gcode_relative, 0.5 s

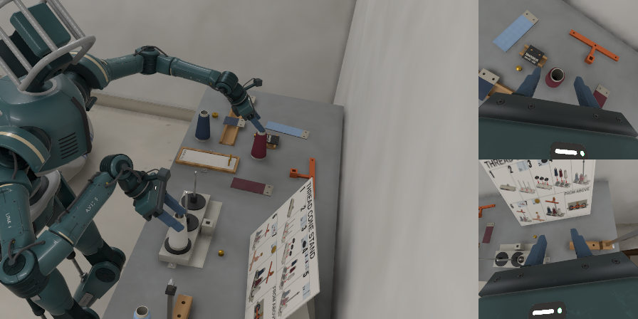R 474 -213 295, 71 12 -70, 16 -99 0, 48. L 590 495 149, 58 20 -79, 33 -94 1, 66. Base. Camera 704 -1236 1283, -8 79 -60, 98 17 9

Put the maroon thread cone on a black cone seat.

T2 G91 G1 X8.9 Y3.3 Z-30.1 A0.3 B0.4 C0.5 S65.9
